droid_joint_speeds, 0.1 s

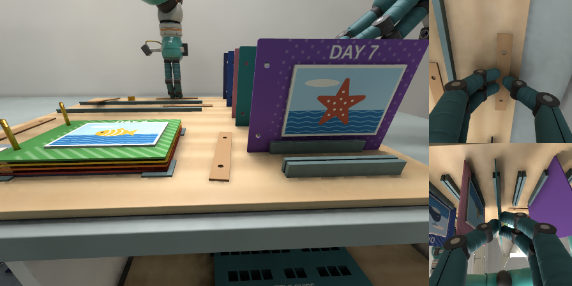R joints 108 71 -71 91 -44 71 21, 523 -100 904, -20 67 -71, -96 -29 0, 0, tips 0 -8 145, 12 7 146, -12 5 147. L joints 122 48 -101 41 -66 81 33, 696 262 809, 0 0 -100, 96 27 0, 3, tips 0 11 146, 12 -9 147, -12 -8 147. Torso joints 345. Base. Head 13 25. Camera 179 21 898, 88 21 -42, 23 -97 0

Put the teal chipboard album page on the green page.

[0.07, 0.02, 0.03, -0.02, 0.03, 0.08, 0.05, 1.00, 0.000, 0.000, 0.000, 0.000, 0.000, 0.000, 0.000, 0.000, 0.000, 0.03, 0.03, 0.00, 0.05, 0.00, 0.01, 0.03, 1.00, 0.000, 0.000, 0.000, 0.000, 0.000, 0.000, 0.000, 0.000, 0.000, 0.000, 0.000, 0.000, 0.00, 0.00, 0.00]
